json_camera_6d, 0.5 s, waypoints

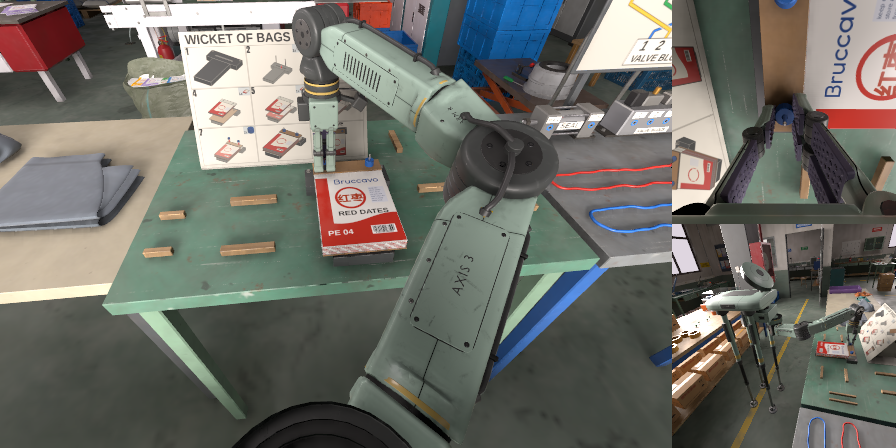R -26 -139 669, 0 70 71, 11 71 -70, 17. Base. Camera 449, 0 -70 -71
{"arm": {"position": [-0.026, -0.139, 0.669], "rotation": [0.994, -0.078, 0.079, 0.111, 0.707, -0.699], "gripper": 0.017}, "base": [0.000, 0.000, 0.000]}

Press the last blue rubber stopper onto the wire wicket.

{"arm": {"position": [-0.026, -0.139, 0.670], "rotation": [0.994, -0.078, 0.079, 0.111, 0.707, -0.698], "gripper": 0.033}, "base": [0.000, 0.000, 0.000]}
